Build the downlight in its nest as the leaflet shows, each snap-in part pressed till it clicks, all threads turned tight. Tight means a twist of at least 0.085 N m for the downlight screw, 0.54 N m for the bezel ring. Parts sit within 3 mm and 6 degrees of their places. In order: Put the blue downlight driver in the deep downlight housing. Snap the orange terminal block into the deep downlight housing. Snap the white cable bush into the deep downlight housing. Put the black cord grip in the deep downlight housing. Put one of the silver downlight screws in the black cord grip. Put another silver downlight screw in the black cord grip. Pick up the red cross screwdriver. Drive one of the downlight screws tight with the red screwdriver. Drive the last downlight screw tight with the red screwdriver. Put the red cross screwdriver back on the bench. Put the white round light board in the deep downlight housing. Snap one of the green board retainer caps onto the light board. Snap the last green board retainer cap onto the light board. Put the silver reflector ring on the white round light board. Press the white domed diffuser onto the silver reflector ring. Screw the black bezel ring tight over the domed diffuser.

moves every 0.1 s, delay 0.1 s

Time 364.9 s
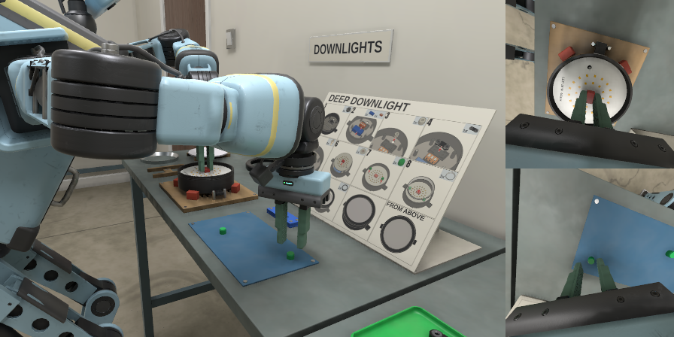C517 R514574394500600500413500549027e463510338 L466568481500600500587500549013e437489548

L500505500
hold
hold
L500503500500500500511
hold
hold
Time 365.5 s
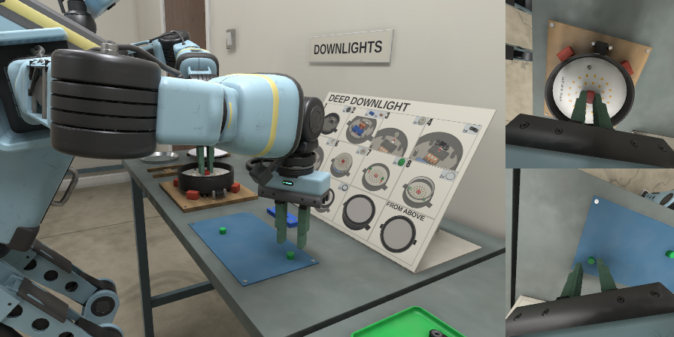C517 R514574394500600500413500549027e463510338 L466570481500600500587500549018e438490548

hold
R500503501 L500493500
R500509503 L500482501
R500513504 L494477510500497500540
R500514502 L484479526500494500540
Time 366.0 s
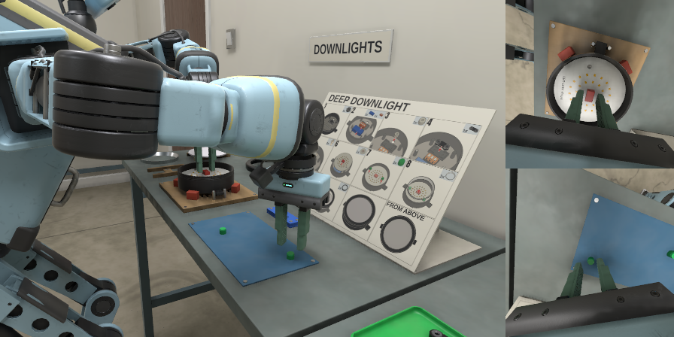C517 R514576395500600500413500549027e463510339 L467567482500600500587500549024e437488549

R499511500 L478486538500492500540
R499505501 L474495543500490501540e474489539
R500502500500500500473 L473501545500490501534e471492539
L473503545500490500500
R500493501 L473504545500490500500
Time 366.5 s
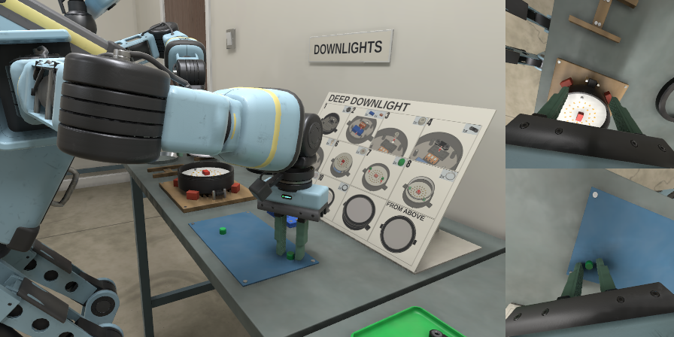C517 R514581395500600500413500550018e464511339 L455561501500600500579500562083e424482567

R499480503500499500500 L473504544500490501500
R494471511500496500500e500491500 L474503544501490501500e461502534
R486468523500491500500 L474503544501489501500e457502532
R480473535500487500500 L474504545500490500500e451506532
R475483543500485500500 L473504545500490500500e448510529
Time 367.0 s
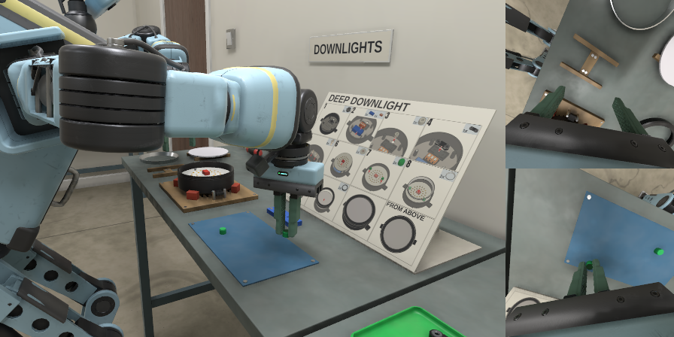C517 R511570400500600500410500543012e464508340 L440563525500600500565500576088e403483587

R473491547500483501500 L473504544501490500500e445519528
R473495548500482501500 L473504544501490501500e442526525
R472496548501483501500 L473504545500490501500
R472496547501483500500 L474504545500490500500
R472496547501482500500e526492535 L474508543501490500500e439530507
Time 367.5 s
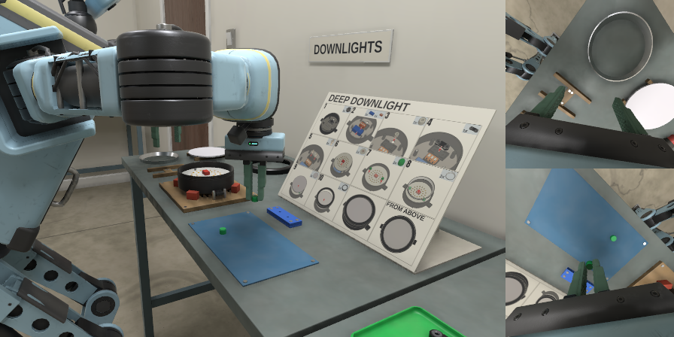C517 R497564425500600499401500514012e476504351 L425565549500600499549501587088e371494601

R472495548501482500500e525489540 L475514542501490500500
R472496547500483501500e524490544 L480519535501492501500
R472496547500483501500e522491548 L487522521500495501500
R473496547501483500500 L494519509
R473495547501482500500 L499512503
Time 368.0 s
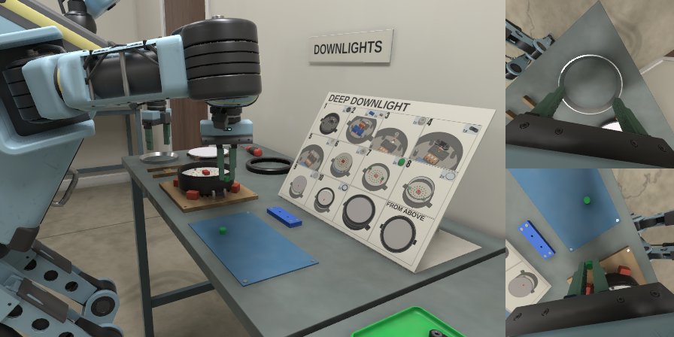C517 R481562450500600499402500480012e489499374 L413573568500600499535501593088e345507602

R472496547501482501500 L500505501
R472496547501483501500e507494556 L500501500
R472497547500483500500 L500500500
R472498547500482500500
R475504540501485500500
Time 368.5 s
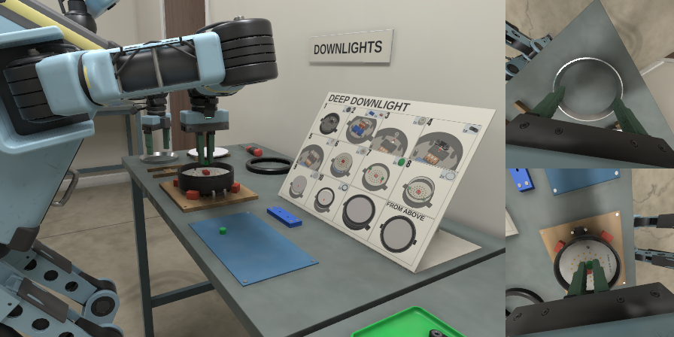C517 R466560475500600499414500449012e494496405 L413576568500600500535501594088e345508602

R482510529501489500500
R490511517501493500500
R497508507
R500504501
R500502500
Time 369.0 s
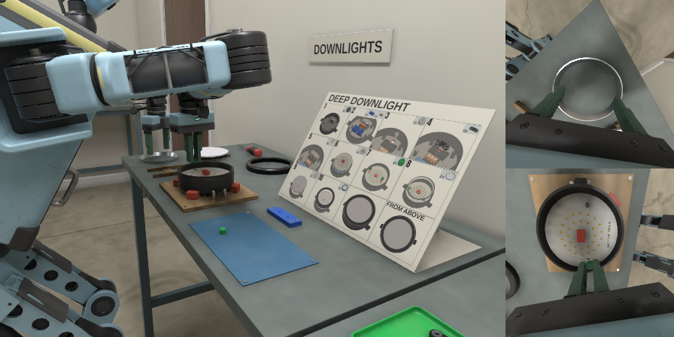C517 R458564489500600500425500434012e493499421 L413576569500600500535501594088e345508602

hold
hold
hold
hold
R501505500
R502510501
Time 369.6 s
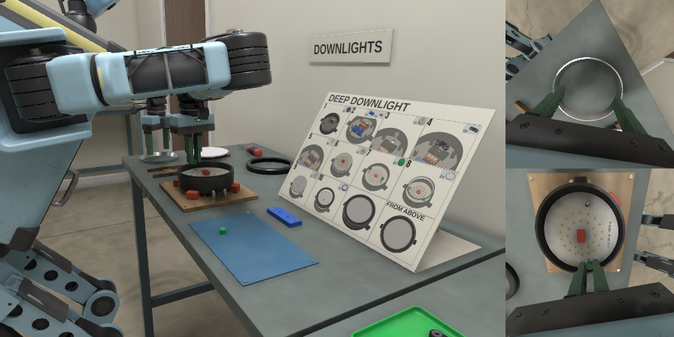C517 R458564489500600500424500435012e493500421 L413576568500600499535501594088e345508602

R502512501
R501511500e500502501
R500510500
R500511500
R500515500
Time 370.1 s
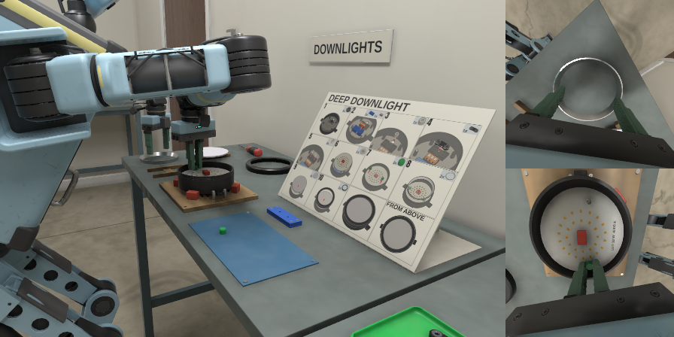C517 R459569490501600500424501435012e493501422 L413576568500600500535501594088e345508602

R500518499
hold
R500516499
R500511499
R500507499
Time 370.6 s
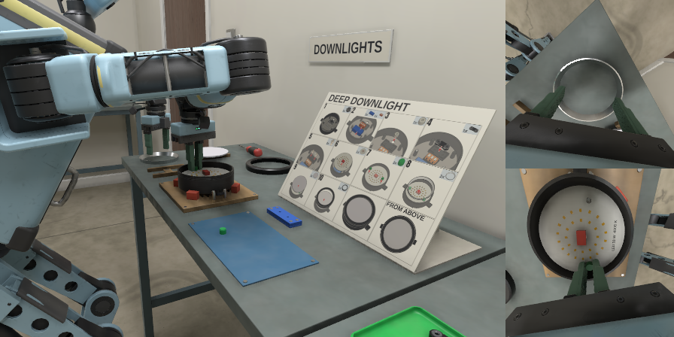C517 R458570490501600501424501435012e493502422 L412576568500600500535501594088e345508602

R500503499
R500500499
R500498499
R500496499
hold
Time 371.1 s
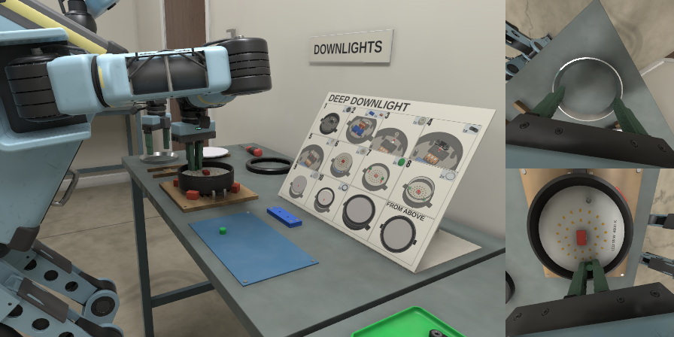C517 R458569490500600500424500435012e493502422 L413576569500600499535501594088e345508602

R500497500
hold
R500498500
hold
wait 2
R500500500498500499500
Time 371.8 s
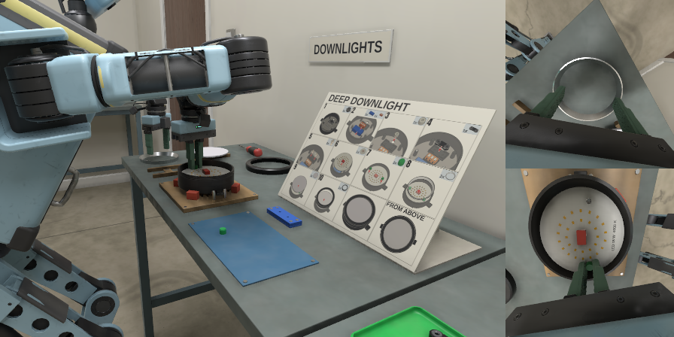C517 R459568490500600500424500435012e493502422 L413576568500600499535501594088e345508602

R500501501497501498500
R500503501497501498500
R500503500499500499510
R500502499500500499507
hold
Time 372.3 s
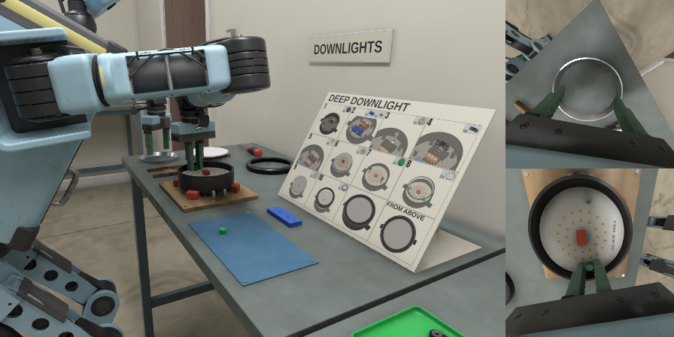C517 R459570490502600498424500435022e492502424 L413576569500600499535501594088e345508602

hold
R500498500
R500488499
R502477494500502500508
R508478477500509501500
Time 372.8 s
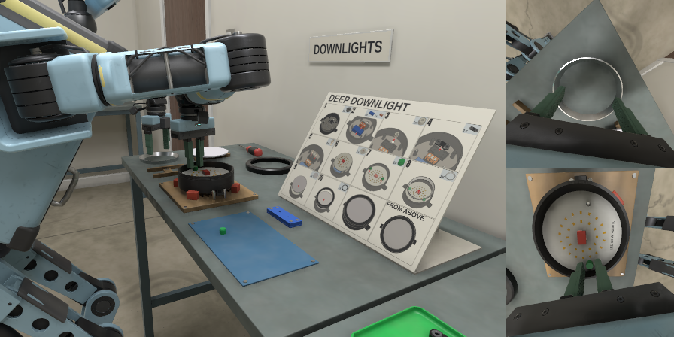C517 R459566489503600497424501435022e492500424 L413576569500600499535501594088e345508602

R514485460500515501500e505489453
R516495450500517500500e504494444
R517502448500518500500e500499442
R517505448500518500500
R517505448500518500500
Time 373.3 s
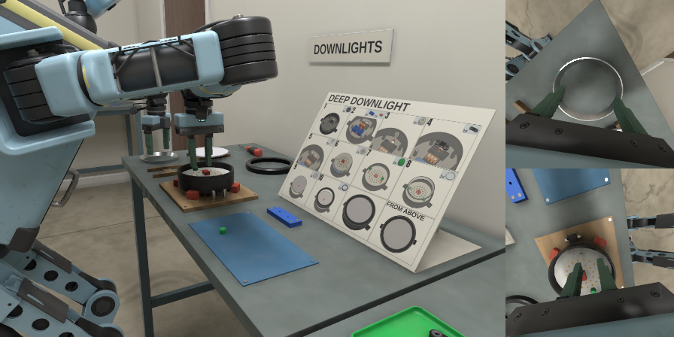C517 R466562466501600498408500460027e494496400 L413576568500600499535501594088e345508602

R517505448501518500500
R517506448500519500500
R517506448500519500500e475509441
R517506449500518500500e469509443
R517510449500517500500e464511447
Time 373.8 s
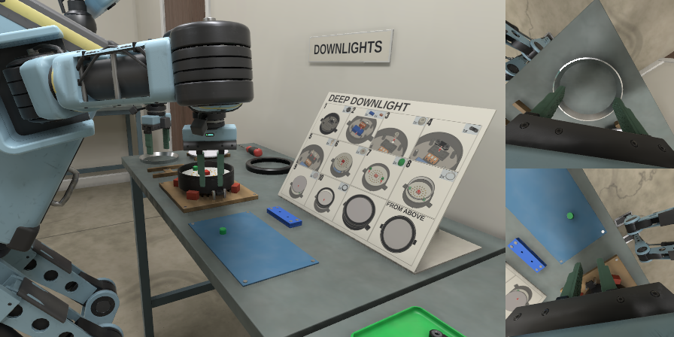C517 R476564438501600500400501494027e485501366 L413576569500600499535501594088e345508602

R516514452500516500500e464514453
R512518464500513500500e472514468
R507521478500508500500e484510484
R503515491
R501507498
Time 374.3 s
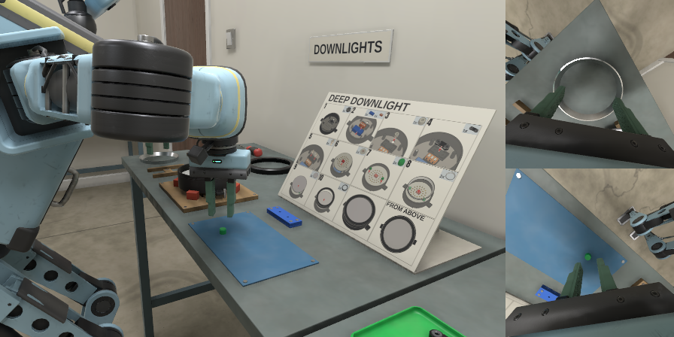C517 R482573419500600500401500517027e470508344 L413576568500600499535501594088e345508602

R500503500
hold
hold
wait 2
R501507500
R501513500
